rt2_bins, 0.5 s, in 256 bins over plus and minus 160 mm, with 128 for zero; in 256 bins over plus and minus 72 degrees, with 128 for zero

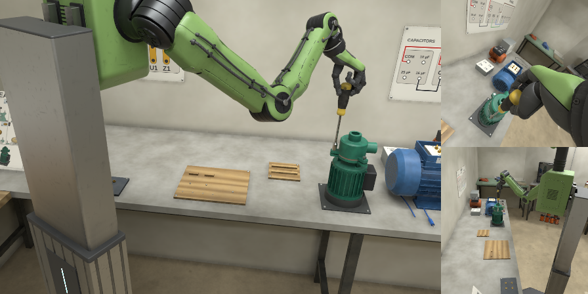R 608 -397 384, 5 4 -100, 63 -78 0, 22, tips 7 29 123, 26 65 125, 5 67 124, -10 43 56. Base. Camera -530 -760 767, 72 52 -46, 60 -80 2

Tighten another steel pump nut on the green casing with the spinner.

0 128 129 128 115 144 160 168 115 98 139 131 146 133 128 145 133 128 128 129 128 128 128
